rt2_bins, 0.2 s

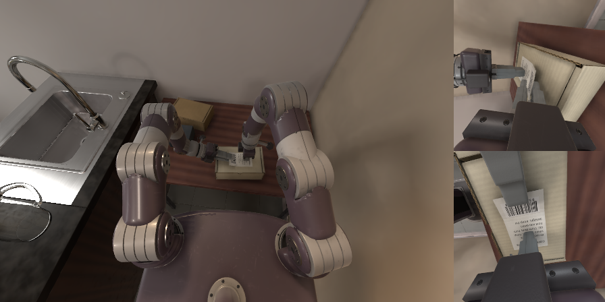R 455 -68 868, 1 0 -100, 100 4 1, 0. L 449 20 878, 4 -90 -43, -2 42 -91, 13. Base. Head 3 57. Camera 12 4 1621, 54 3 -84, 5 -100 0

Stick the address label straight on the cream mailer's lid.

0 128 128 128 128 128 128 255 128 128 128 128 128 128 201 128 128 128 128 128
